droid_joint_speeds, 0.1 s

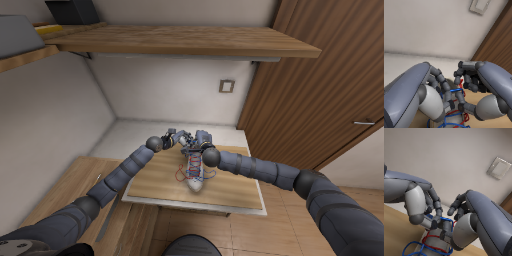R joints 53 25 -83 104 -7 -66 94, 575 21 1024, 41 27 -87, 90 -1 43, 5, tips 18 33 107, 18 61 108, 7 43 74, -10 40 66, -22 39 59. L joints 24 27 -36 98 48 -41 54, 572 35 1016, 3 -81 -59, -100 -5 2, 0, tips 17 -37 106, 19 -52 108, 6 -44 67, -10 -41 59, -21 -41 53. Torso joints 845. Base. Camera 132 6 1560, 71 6 -70, 8 -100 0

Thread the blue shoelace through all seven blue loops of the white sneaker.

[0.00, 0.00, 0.00, 0.00, 0.00, 0.00, 0.00, 1.00, 0.000, 0.000, 0.000, 0.000, 0.000, 0.000, 0.000, 0.000, 0.000, 0.000, 0.000, 0.000, 0.000, 0.000, 0.000, 0.00, 0.00, 0.00, 0.00, 0.00, 0.00, 0.00, 1.00, 0.000, 0.000, 0.000, 0.000, 0.000, 0.000, 0.000, 0.000, 0.000, 0.000, 0.000, 0.000, 0.000, 0.000, 0.000, 0.000, 0.000, 0.000, 0.00]
